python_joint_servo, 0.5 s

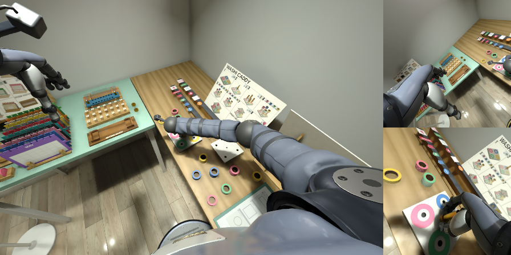R joints 51 17 -79 68 20 -85 107, 599 -155 41, -1 -1 -100, 65 -76 0, 30, tips 15 24 124, 24 69 126, 6 69 125, -10 40 66, -22 39 59. L joints 104 50 -72 122 77 -98 69, 474 173 495, 0 0 -100, -100 0 0, 96, tips 15 12 123, 21 -106 124, 4 -106 125, -13 -107 122, -28 -104 102. Torso joints 844. Base. Head -20 52. Camera 121 -25 728, 58 -21 -79, -34 -94 0
right.servo_j([0.896, 0.303, -1.377, 1.182, 0.347, -1.483, 1.871])
right.gripper.move(0.030)
right.move_thumb(0.015, 0.024, 0.124)
right.move_index(0.024, 0.069, 0.126)
right.move_middle(0.006, 0.069, 0.125)
right.move_ring(-0.010, 0.040, 0.066)
right.move_little(-0.022, 0.039, 0.059)
left.servo_j([1.808, 0.881, -1.253, 2.132, 1.352, -1.702, 1.197])
left.gripper.move(0.096)
left.move_thumb(0.015, 0.012, 0.123)
left.move_index(0.021, -0.106, 0.124)
left.move_middle(0.004, -0.106, 0.125)
left.move_ring(-0.013, -0.107, 0.122)
left.move_little(-0.028, -0.104, 0.102)
torso.move(0.844)
base.move(0.000, 0.000, 0.000)
head.move(-0.349, 0.909)

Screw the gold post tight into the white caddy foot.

right.servo_j([0.973, 0.594, -1.557, 1.384, 0.518, -0.753, 1.058])
right.gripper.move(0.029)
right.move_thumb(0.015, 0.026, 0.124)
right.move_index(0.024, 0.068, 0.126)
right.move_ring(-0.010, 0.041, 0.066)
right.move_little(-0.021, 0.039, 0.059)
left.servo_j([1.806, 0.882, -1.254, 2.133, 1.350, -1.701, 1.196])
head.move(-0.347, 0.908)
